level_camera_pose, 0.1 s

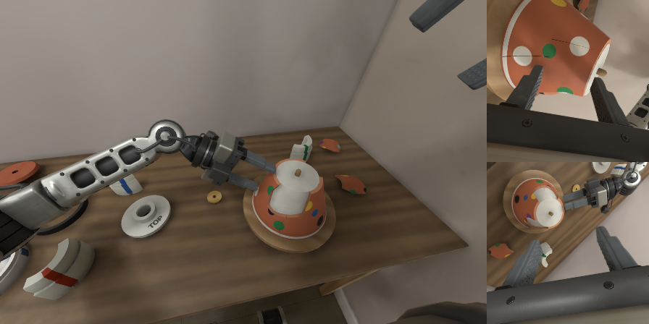R 181 26 169, -48 85 23, -85 -51 11, 71. L 40 290 250, 88 47 -7, 47 -88 -3, 63. Base. Head -10 44. Camera 430, 0 69 72, 100 0 0
R545506292452585523415449511071 L510572313588547493547412497063 B500500500 E500500

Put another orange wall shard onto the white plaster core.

L509571313589545491545411496063
